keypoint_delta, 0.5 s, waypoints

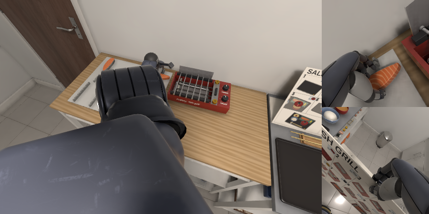R 462 312 -318, -19 98 8, 89 21 -40, 0, tips 15 39 124, 21 54 125, 4 50 126, -12 47 121, -27 50 109. L -5 669 705, 0 100 0, -28 0 -96, 34, tips 15 -14 125, 15 -82 125, 6 -43 74, -10 -40 66, -21 -39 59. Base. Head 73 56. Camera 696, 0 83 56, 100 0 0

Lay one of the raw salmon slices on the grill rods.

R500499500t498517494i499490496m500496498r500498499l500500500 L491500497500500504501500494t500501500i500502501m500500499r500500500l500500500 B500500500 E500500
